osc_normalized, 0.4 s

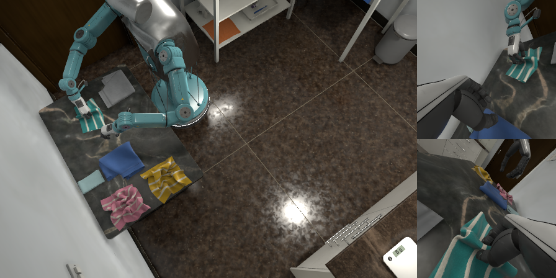R 609 65 775, 0 1 -100, 18 98 1, 1, tips 15 32 124, 20 46 124, 5 49 125. L 560 330 902, 7 -4 -100, -86 51 -8, 26, tips 15 -26 124, 21 -68 125, 4 -68 125. Base. Camera 483 1157 2409, -20 -31 -93, -81 59 -3

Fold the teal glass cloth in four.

[0.000, 0.005, 0.215, 0.045, -0.014, -0.004, 1.00, 0.000, 0.000, 0.000, 0.000, 0.000, 0.000, 0.000, 0.000, 0.000, 0.000, 0.000, 0.000, 0.000, 0.000, 0.000, 0.45, 0.000, 0.000, 0.000, 0.000, 0.000, 0.000, 0.000, 0.000, 0.000, 0.000, 0.000, 0.000]
